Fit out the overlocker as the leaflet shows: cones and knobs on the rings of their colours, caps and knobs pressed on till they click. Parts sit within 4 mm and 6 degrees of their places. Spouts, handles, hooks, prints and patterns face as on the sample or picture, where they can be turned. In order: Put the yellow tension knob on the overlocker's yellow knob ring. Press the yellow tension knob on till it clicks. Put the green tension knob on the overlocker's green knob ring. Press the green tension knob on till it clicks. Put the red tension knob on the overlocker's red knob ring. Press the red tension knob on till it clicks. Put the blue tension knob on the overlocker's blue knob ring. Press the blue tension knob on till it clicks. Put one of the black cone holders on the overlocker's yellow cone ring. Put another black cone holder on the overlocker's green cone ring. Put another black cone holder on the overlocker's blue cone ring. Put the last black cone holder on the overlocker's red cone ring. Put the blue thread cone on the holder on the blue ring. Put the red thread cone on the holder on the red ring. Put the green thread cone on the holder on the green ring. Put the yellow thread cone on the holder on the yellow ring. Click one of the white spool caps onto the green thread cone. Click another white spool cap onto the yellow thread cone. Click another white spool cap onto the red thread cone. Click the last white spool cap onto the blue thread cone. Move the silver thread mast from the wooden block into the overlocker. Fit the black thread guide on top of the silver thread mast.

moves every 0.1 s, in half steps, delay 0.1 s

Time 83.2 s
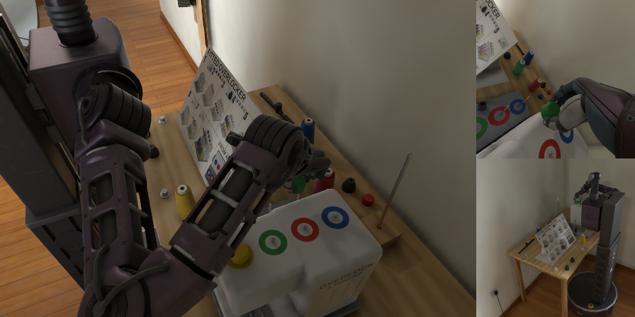C546 R521616346502600502567498574024t513520605i520556605m504556605r492535547l482535543e463598284

R454498411498478501500e414498491
R461506425500482500500e427490495
R475516452498488501500e446484496
R488524477e468480499
R499518494t501519495r500501500e486480498
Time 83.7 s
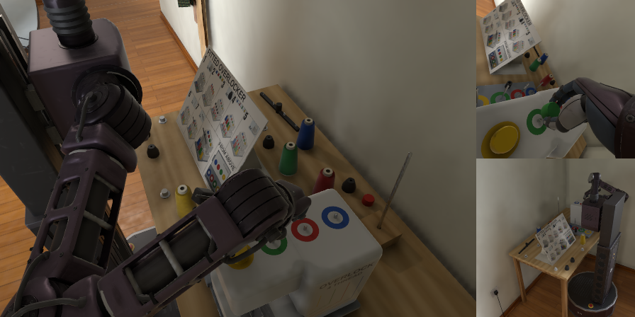C546 R510617326502600502552498585024t513520605i520556605m504556605r492535547l482535543e441597282

Re490486498
R501502502e495484498
R501500502500500500500e497486499
Re497494499
hold
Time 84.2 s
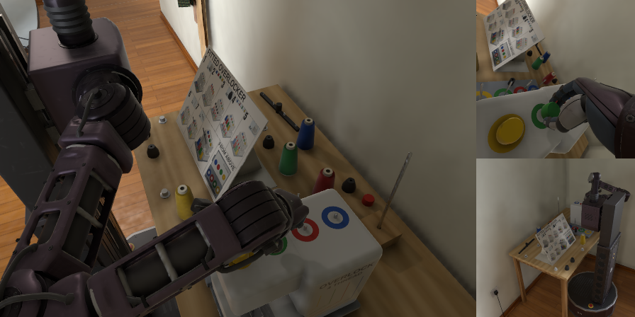C546 R510619325501600501552498585024t513520605i520556605m504556605r492536547l482535543e440593282

hold
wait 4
R500500504
hold
hold
hold
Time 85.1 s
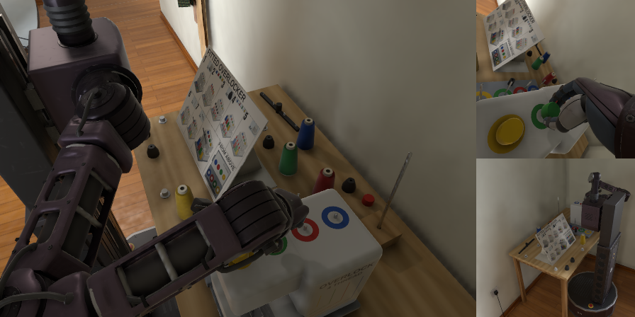C546 R510619325501600502553498585024t513520605i520556605m504556605r492536547l482535543e440593282

R502506504495500503500
R503512505489500506500e512478498
R503516505490500507500e510474497
R500518504e502480499
R500520504498500501500
R499520503
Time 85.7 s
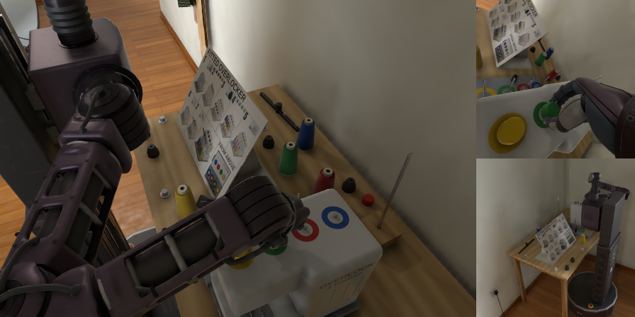C546 R510623325497600496553505585024t513520605i520556605m504556605r492536547l482535543e441589281

R501514502
hold
R502504504
Rt501519495m501492498
hold
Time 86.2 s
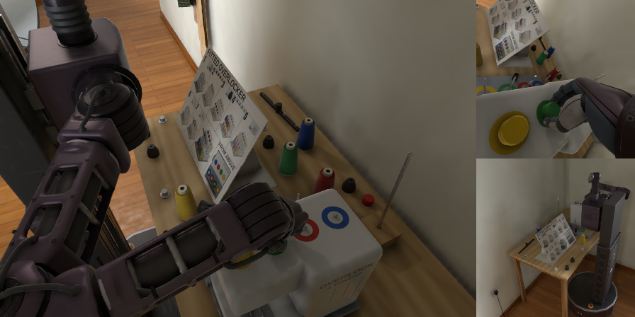C546 R510625325498600496553505585023t512519605i520555605m504555605r492536547l482535543e441589281

hold
R501502502t500510498i500496499m500496499
R499500503t501500500i499500500m499500500
Rt500498500i500502500m499502500
Rt500496500i500504500m499504500
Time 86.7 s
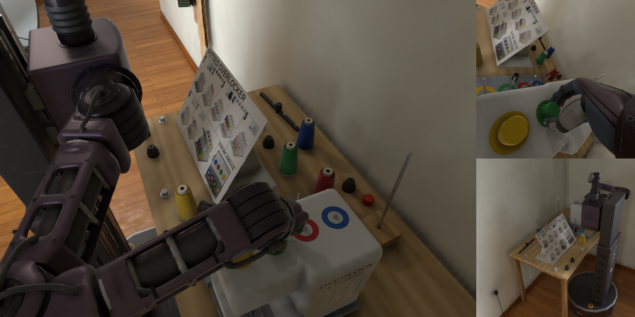C546 R510625325498600496552505585027t512518605i520557605m505557605r492536547l482535543e441589281

Rt500491500i500511500m500511500r500500501l500500501
R501496502t500491500i500512500m501512500r500499504l501498502
R501482502t501494500i500508500m501508500r500499503l500499503e502486499
R502468504t501498500r500499505l501498504e506478499
R506468512504500498500r500499504l500499505e508486498
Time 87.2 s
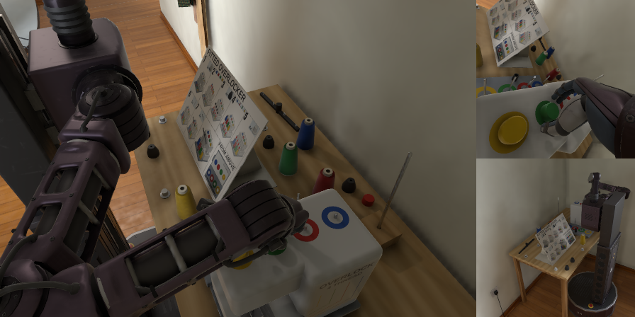C546 R510623325497600496552505585047t512509605i520568605m505569605r492535550l482534545e441588281

R513476520507500496500t500501500r500499504
R518488527510500493500r500500502
R520498530511500492500
R513512525509500495500r500500501
R506522515505500497500
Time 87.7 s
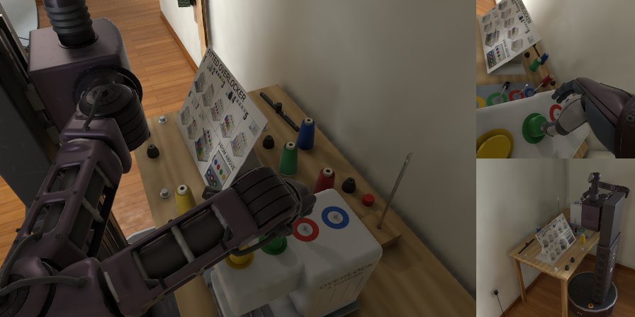C546 R514619331502600503552496585047t513510605i520569605m505569605r492534555l482533550e444587281

R501526506
R501528502
R503530501
hold
R504528498
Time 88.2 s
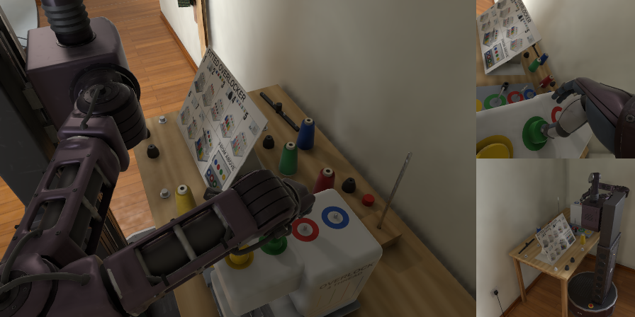C546 R514621332503600503553496585049t511507604i520569605m505569605r492534556l482533550e444586281

Rt502503501
Rt502504501
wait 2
R502510499t502505501
R503492501
R505472506505502497500
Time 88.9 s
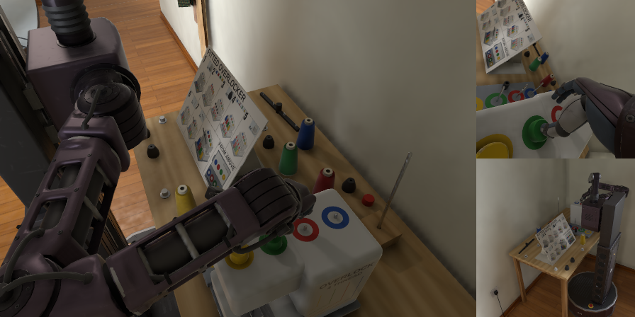C546 R514621332502600502553497585047t512509604i520569605m505569605r492534556l482533550e445586281

R510456515503506496500t500502500
R526460536500514496500t499498500
R544478554497524495500
R562498567495534494500
R568512575493538495500
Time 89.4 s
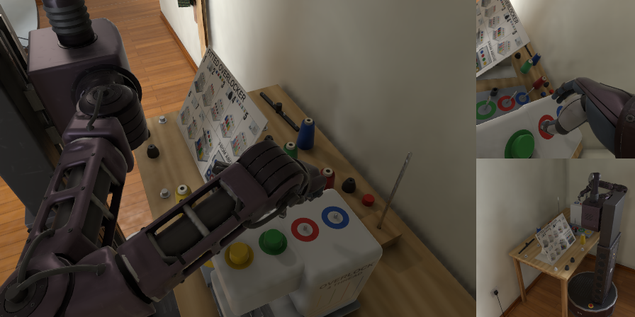C546 R520614337504600502560495580045t513511605i520569605m505569605r492534556l482533550e452584282

R569522581494538497500
R567528585496540497500
R564532584496540497500
R564534584497540499500
R562538585498540501500
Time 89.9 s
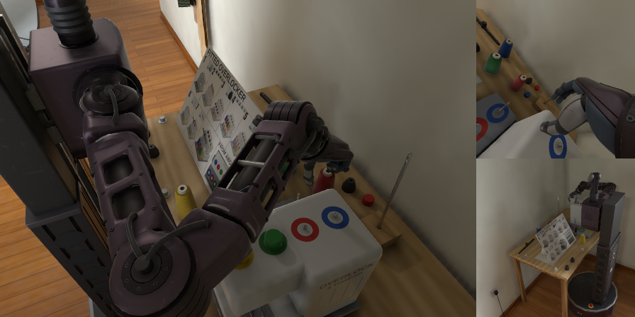C546 R539620359506600495585497552046t513510605i520569605m505569605r492534556l482533550e486586293

R558542580499540503500
R557548574502540504500e588512578
R556554568504540503500e573500575
R556558559504540500500e563498578
R556566552503540501500e557496579
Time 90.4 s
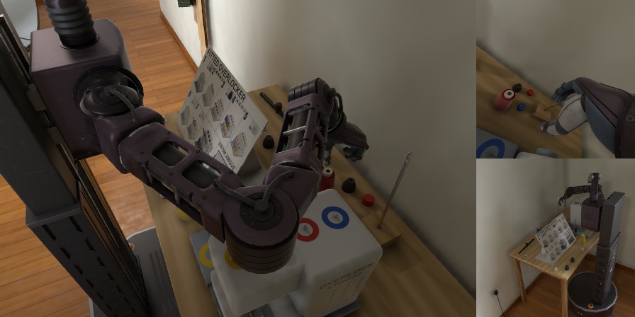C546 R552630376501600496597500523046t513510605i520569605m505569605r492534556l482533550e504589309

R557574540503540501500e550490578
R560576532503540501500e543494579
R563578526502540499500e536510578
R564582523501540497500
R564588519501540497500
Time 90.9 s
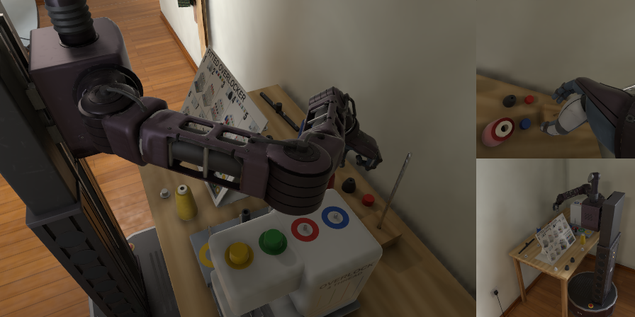C546 R567649387499600499599501489046t513510605i520569605m505569605r492534556l482533550e517589329

R563590517502540499500
R558592512500538500500
R553590511499534498500
R537576506499524498500
R519560501499514498500
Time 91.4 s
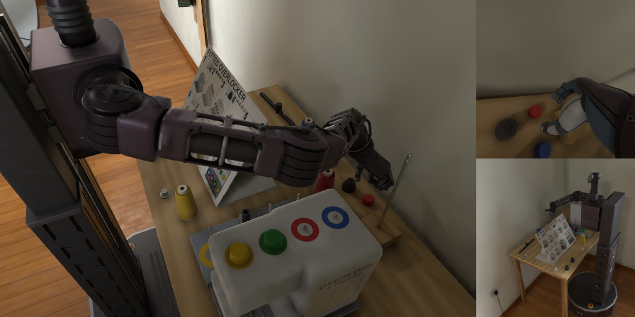C546 R583672392499600501590501457046t513510605i520569605m505569605r492534556l482533550e521603352

R505534497
R501514497
hold
hold
R497500499
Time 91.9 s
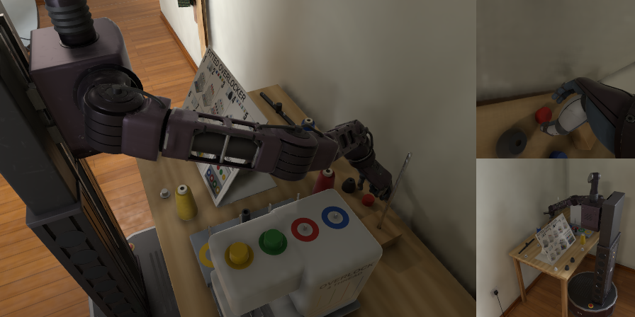C546 R586680392500600500588500452046t513510605i520569605m505569605r492534556l482533550e519609360

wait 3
R498498501
R498500501
R497512499
R496526497499502498500
R496530497
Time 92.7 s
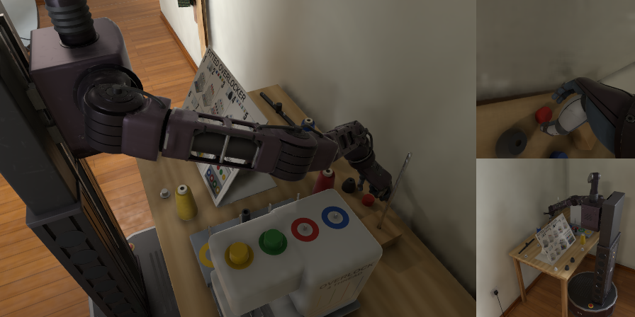C546 R586681392500600500588500452046t513510605i520569605m505569605r492534556l482533550e519610360

R497526499
R497514499
R496506502
R499500503500500500500
hold
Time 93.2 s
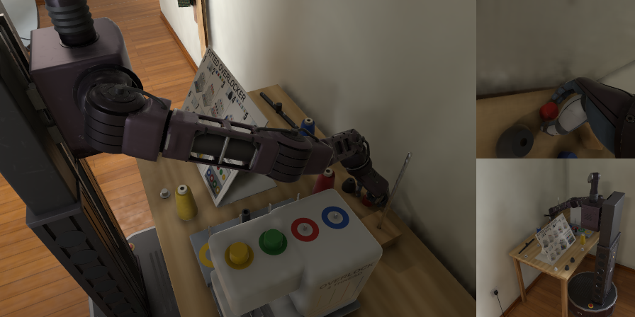C546 R586687391500600500587500451046t513510605i520569605m505569605r492534556l482533550e518613363

hold
hold
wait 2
R496496500
R495496498
hold
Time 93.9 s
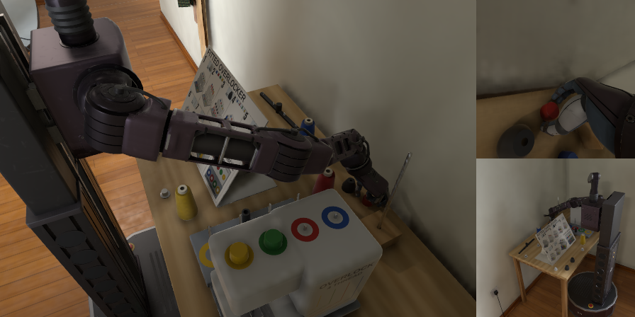C546 R585687391500600500587500451046t513510605i520569605m505569605r492534556l482533550e518613363

hold
hold
R498500501t500505500i500495500m500495500
hold
Ri500495500m500495500
R498500501t499504500i500495500m500495500
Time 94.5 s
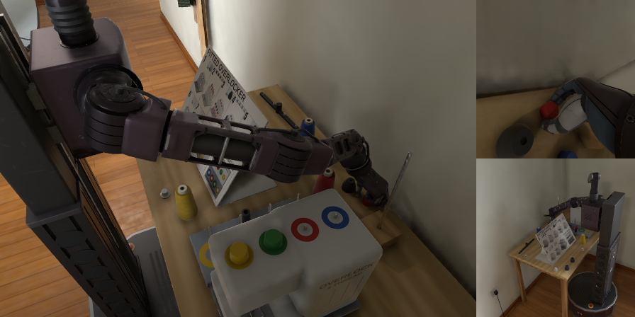C546 R585687391500600500587500451038t513514605i520564605m505565605r492534556l482533550e518613362

Rt499505500i500496500m500495500
Rt500505500i500496500m500495500
Rt500506499i500496500m500495500
Rt500506499i500496500m500495500
Rt500501500i500501500m500495500
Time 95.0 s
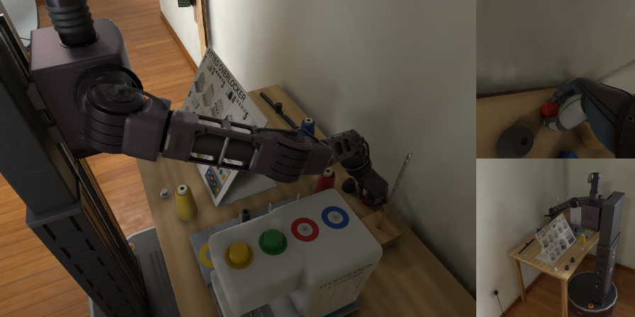C546 R585687391500600500587500451027t513519605i520559605m505558606r492534556l482533550e518614362

Rt501507499i500497500m500497499r500500499
Rt501514496i499494498m500495497r500500498l500501498
Rt501518495i499493498m500494497r500500497l501500498
R496492502t501513497i499494499m500495498l501500498
R496482500500498500500m500494498r500500498l501500498
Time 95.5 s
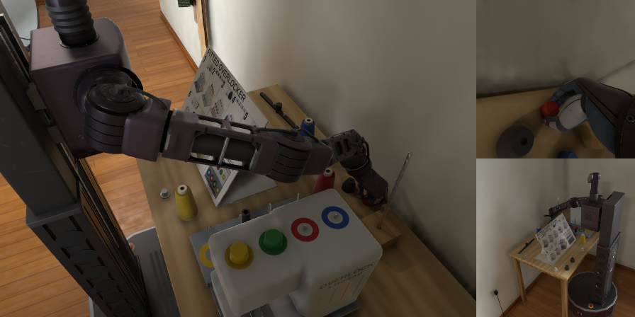C546 R585687391500600500587500451024t513521604i520559605m505557605r492534553l482533548e518613362

R491462496500492500500t501512497i499493499r500500498
R484442490500484500500t501513497i499493498r500500498l500500498
R472422485500474500500r500500498l500500498e513442417
R463412481500466500500t501515496i499492498m500493497r500500498
R458408479500462500500t502517495m499492497r500500498l500501498
